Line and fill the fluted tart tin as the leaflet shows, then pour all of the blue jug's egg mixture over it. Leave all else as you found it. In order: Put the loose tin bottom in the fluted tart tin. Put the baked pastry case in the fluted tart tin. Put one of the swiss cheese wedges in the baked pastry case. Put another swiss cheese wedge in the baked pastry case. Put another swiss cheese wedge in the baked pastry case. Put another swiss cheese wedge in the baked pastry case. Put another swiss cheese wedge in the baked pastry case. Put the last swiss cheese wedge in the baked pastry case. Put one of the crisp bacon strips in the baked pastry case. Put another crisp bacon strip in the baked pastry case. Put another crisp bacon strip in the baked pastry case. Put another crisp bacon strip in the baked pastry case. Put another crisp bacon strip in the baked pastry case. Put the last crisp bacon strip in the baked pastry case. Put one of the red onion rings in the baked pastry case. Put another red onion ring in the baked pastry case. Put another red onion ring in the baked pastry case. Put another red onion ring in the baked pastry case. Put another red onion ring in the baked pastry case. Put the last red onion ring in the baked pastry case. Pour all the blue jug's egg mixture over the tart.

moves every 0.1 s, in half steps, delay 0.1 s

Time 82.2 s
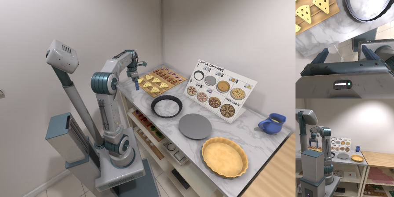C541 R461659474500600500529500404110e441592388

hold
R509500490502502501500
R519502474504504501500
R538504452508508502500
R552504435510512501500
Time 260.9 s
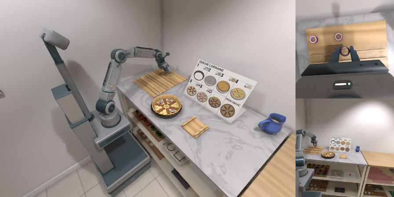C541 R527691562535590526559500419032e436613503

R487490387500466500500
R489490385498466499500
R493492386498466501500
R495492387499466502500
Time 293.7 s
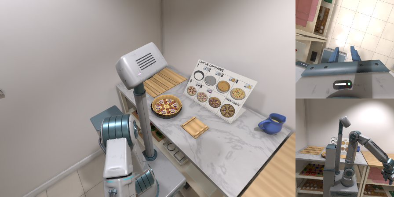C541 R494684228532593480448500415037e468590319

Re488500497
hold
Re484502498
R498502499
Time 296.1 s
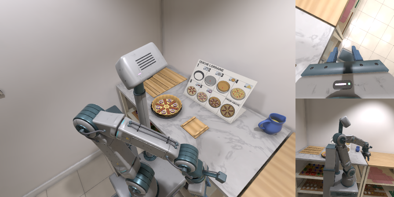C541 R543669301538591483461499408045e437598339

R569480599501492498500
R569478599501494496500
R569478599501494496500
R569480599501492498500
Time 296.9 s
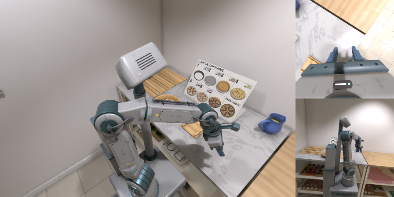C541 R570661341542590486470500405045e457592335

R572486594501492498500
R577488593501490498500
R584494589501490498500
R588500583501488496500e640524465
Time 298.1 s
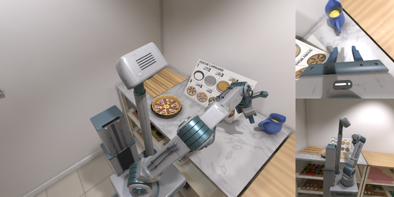C541 R625667384549587498495501400045e528609326

R605540519500480494500
R594538519500482494500
R574528511502486494500
R549518509501492496500
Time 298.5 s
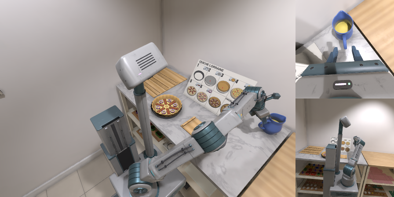C541 R645676388551586503507500400045e543624332

R526506503501496496500
hold
hold
hold
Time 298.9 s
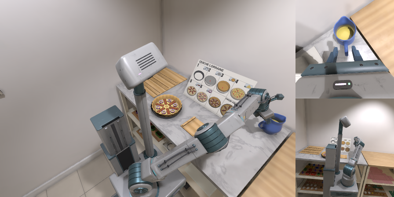C541 R650677389553585505509500400045e547629334

hold
R504510493500492500500
R507524487500486500500
R510540484500486500500e515514469
R507548489500488500500
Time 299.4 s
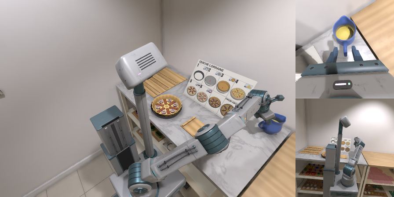C541 R651679387553585508514500401045e548630332

R504552493500492500500
R501554496
R500548500
R500540500
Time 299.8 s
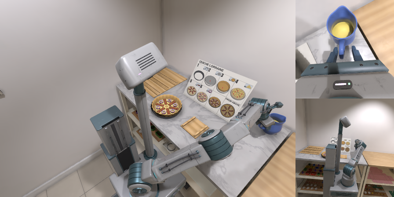C541 R652690386552585511520500402045e550632328

R498522499
R498508499
hold
R500500500
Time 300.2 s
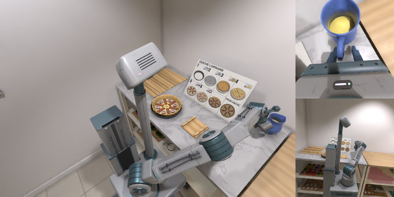C541 R652695386552585511520500402045e551633327

R500500500500500500460
R500500500500500500460
R500500500500500500469
hold
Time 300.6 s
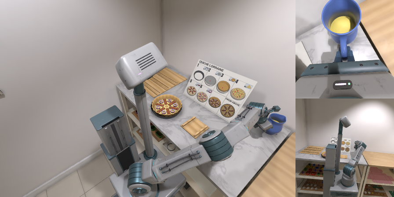C541 R652695386552585511520500402012e551633328

hold
hold
hold
hold
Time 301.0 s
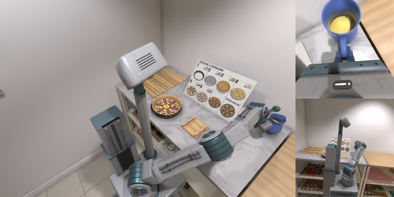C541 R652695386552585511520501402013e551633327

hold
hold
R499500502
hold
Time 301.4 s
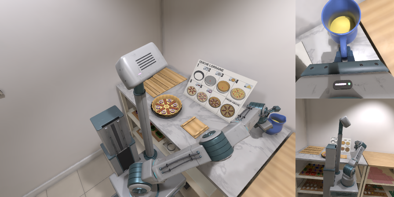C541 R652695386552585511520501402013e551633327

hold
Re505506495
R499502502e510514486
Re515522481
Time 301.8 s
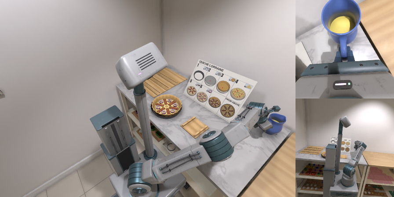C541 R652695386552585510519500402013e551634327

Re516526477
R499498502e516528479
R498478501e509514488
R495454503
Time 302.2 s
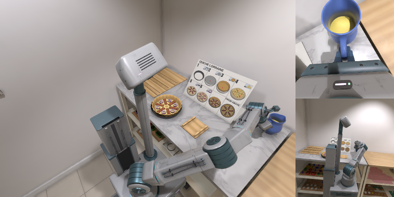C541 R652695386552585510519500402012e553638323

R476434506500502500500
R450430509500506500500
R423442517499508502500
R410452520499508504500
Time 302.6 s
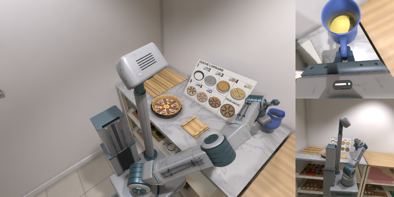C541 R645684388550586509517500401012e551634323

R401462521500510506500e456442488
R399462521500510506500e455446490
R397464520501510504500e452446493
R399464523501510504500
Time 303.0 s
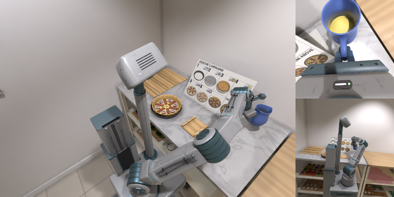C541 R625677392546589506511501401012e542622322

R399464521498512506500
R399462521498512506500
R399462523501510504500
R399464523501510504500e451462504
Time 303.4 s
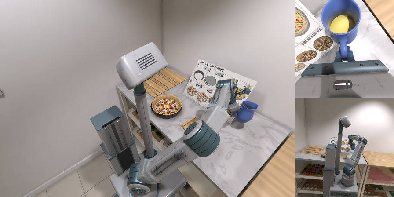C541 R605670397542591502503501400012e532613323

R398466525500510506500
R399470529500510506500
R398472533500510506500
R398476533499512504500
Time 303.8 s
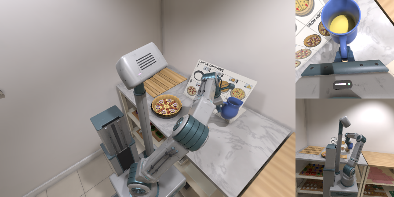C541 R585664403537593500496501400012e523606325

R399480539501512504500e465482524
R399484544501510504500
R403490547500510506500
R404494551500510506500
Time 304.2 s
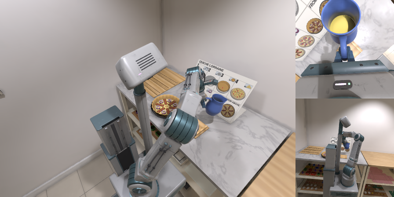C541 R565661411532595497488501401012e516602329

R405500553502510507500
R409502554503510505500e494502540
R410508559503510505500
R413512562501510504500
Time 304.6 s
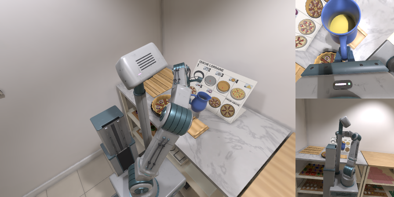C541 R546661422526596496481501402012e513601337

R415516564501510504500
R417516565503510505500
R416518567503510505500e504522563
R419520565503510505500
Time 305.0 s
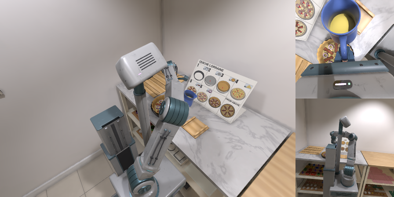C541 R529665435521598495473501404012e513604348

R418520567502510507500
R419520565502510507500
R419518565503510505500
R419520565503510505500e481534572
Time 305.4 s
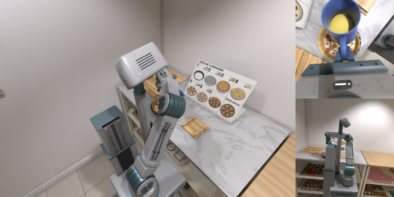C541 R512670448515599495466500406012e513610362

R419518565503508505500e479536571
R424518561503508505500e478536567
R440512548501506502500e483532556
R458508532501506502500e493532542
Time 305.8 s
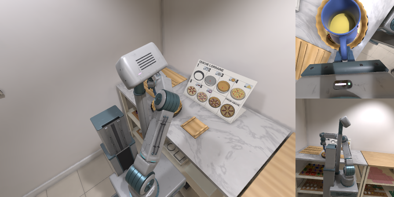C541 R496674461510599496460500408012e509617376

R479502517e500520523
hold
R498496499
R501498498499500496500
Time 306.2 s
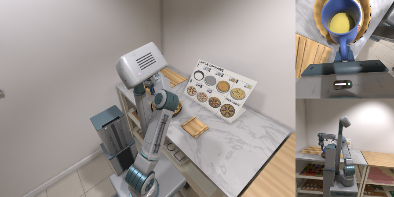C541 R492675465509600496459500409012e508621382

hold
hold
hold
R501496498
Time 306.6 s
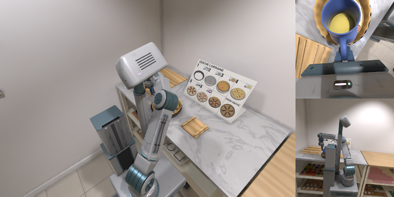C541 R492676465510599496459500409012e508621382

hold
hold
R501494496
hold
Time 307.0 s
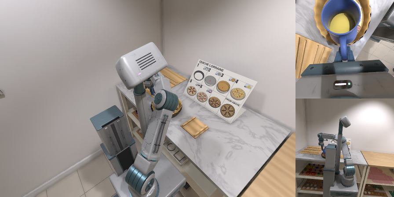C541 R492676465510599496459500409012e508621382

hold
hold
R499494502502500507500
R499490504506500516500
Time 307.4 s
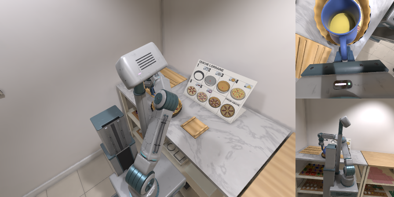C541 R493675464510599496459500409012e508620381

R501486502510500523500
R500482500513500528500
R503480497515500531500
R505482495514500533500
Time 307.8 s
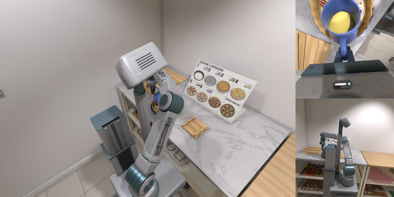C541 R492673465491600504458500409012e514620377

R507484496513500530500e552514466
R508488494511500528500e549518470
R508490494510500523500e540516473
R507492496507500519500e529510477
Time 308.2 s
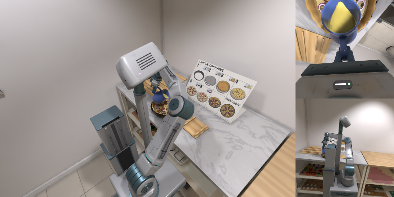C541 R494670464470594514458500409012e524623370

R505492497505500512500
hold
R501496498501500502500
R501496498501500502500
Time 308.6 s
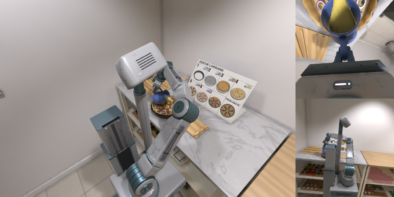C541 R495670464463591517458500409012e529624367

R503496497501500502500
R503496497501500502500
R501496498501500502500
R502498499501500502500
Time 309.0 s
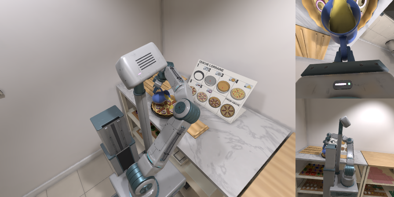C541 R495669464461590518458500409012e530625366

R502498499501500502500
hold
R502496499501500502500
hold
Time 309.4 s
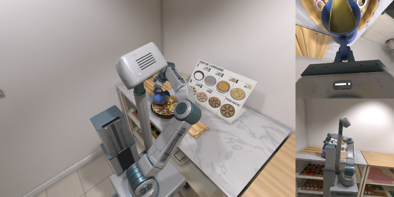C541 R496670464459589519458500409012e531625365

R503496497501500502500
hold
R501496496499500502500
R501498498499500502500
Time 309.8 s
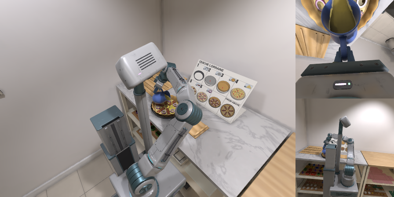C541 R496669463457588520458500409012e532626365

R502498499501500502500
hold
hold
R501496498500500500500
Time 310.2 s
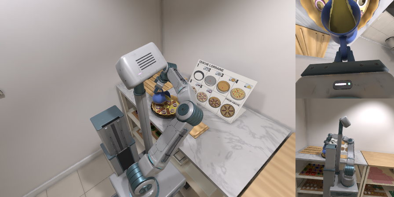C541 R497669463456587520458500409012e533626364

hold
R501496498501500502500
R501498498
R502498499
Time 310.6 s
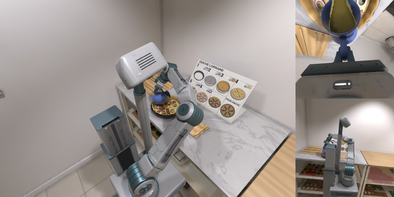C541 R496669463455587521458500409012e533626364

R502496499500500500500
R501496498499500502500
hold
R501498498501500502500
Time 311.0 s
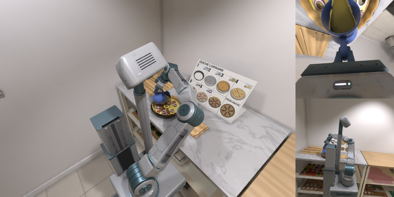C541 R497669463454586521458500409012e533627364

hold
R502496499
R502496499500500500500
hold
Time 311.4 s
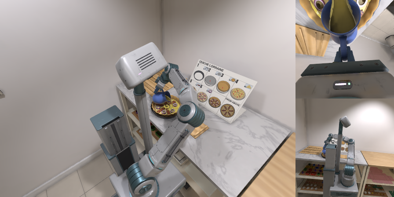C541 R497669463453586522458500409012e534627363

R501498498501500502500
hold
R502498499
hold
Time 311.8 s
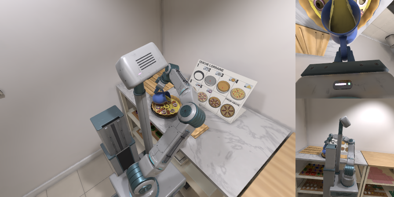C541 R497669463452585522458500409012e535627363

R502496499500500500500
hold
R501496498501500502500
R501498498
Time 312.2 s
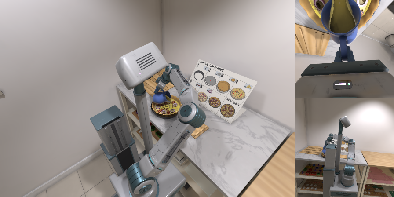C541 R498669463451585522458500409012e535627363

hold
hold
R501496498500500500500
hold
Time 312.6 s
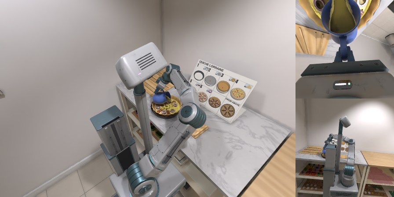C541 R498669463451584523458500409012e536628362

R502496499501500502500
hold
hold
hold
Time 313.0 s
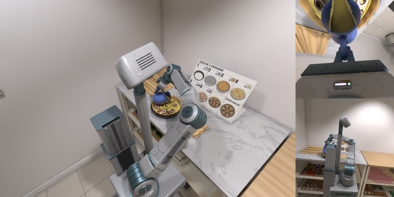C541 R498669463449583523458500409012e536628362

R501498498
R501498498499500502500
R501498498501500502500
R501496498
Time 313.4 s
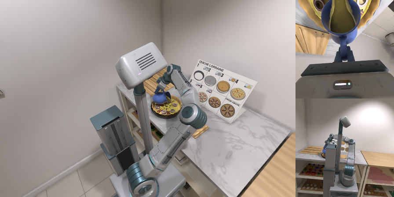C541 R498669463449583523458500409012e536628362

hold
hold
R502498499499500502500
hold
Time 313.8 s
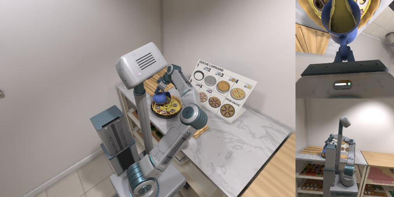C541 R498669462448582524458500409012e537629361

hold
R501498498502500501500
hold
R502498499
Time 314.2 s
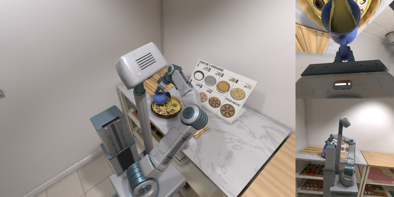C541 R498669462447581524458500409012e537629361

R501498498499500502500
R501498498
hold
hold
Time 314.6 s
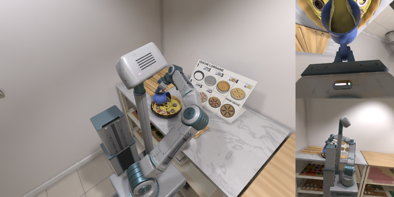C541 R499669462446581524458500409012e538629360

R501496498502500501500
R502496499
hold
R500498500499500502500
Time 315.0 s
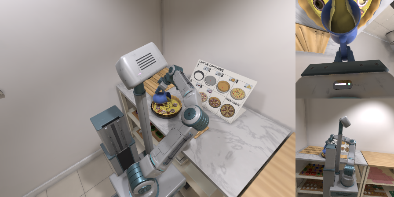C541 R499669462446580525458501409012e538629360

R501498498
hold
hold
hold
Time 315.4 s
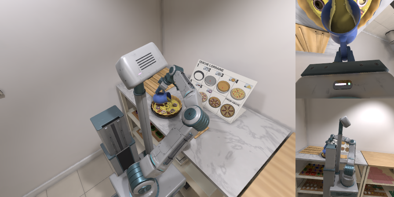C541 R499669462445580525458500409012e539630360

hold
hold
R500498500
hold
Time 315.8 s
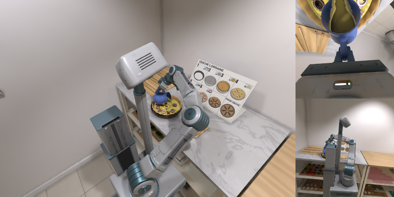C541 R499669462445580525458500409012e539630360

hold
hold
hold
R500498500501500502500
